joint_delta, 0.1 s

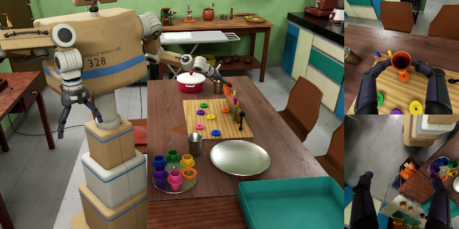R joints 116 43 -101 128 -84 19 84, 309 -268 361, 0 0 -100, 0 100 0, 126, tips 0 -74 146, 0 74 147. L joints -41 25 38 111 4 -55 147, 178 711 191, 29 73 -62, 93 -38 -1, 38, tips 0 27 146, 0 -28 146. Torso joints 614. Base. Camera 1178 -628 882, -65 59 -48, 68 74 -2

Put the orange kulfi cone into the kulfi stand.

R500500500501500499500500 L501510450546508507473485t500487496i500519495 B500500500
